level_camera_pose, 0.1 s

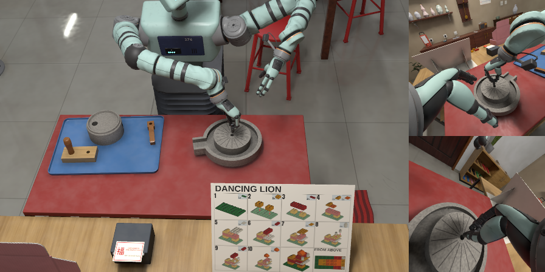R 30 1269 1263, 0 100 0, 71 0 -70, 4, tips 14 28 105, 18 45 106, 4 45 106. L 136 1161 1361, -51 86 6, 13 1 99, 81, tips 13 10 103, 18 -89 104, 3 -89 105. Base. Camera 1383, -4 72 69, 100 6 0
R507817566500600500571500430004t500500500i500500500m500500500 L534790590449586506513501599081t500500500i500500500m500500500 B500500500

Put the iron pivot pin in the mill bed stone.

R507817566500600500571499429000t499508497i499495498m500496498
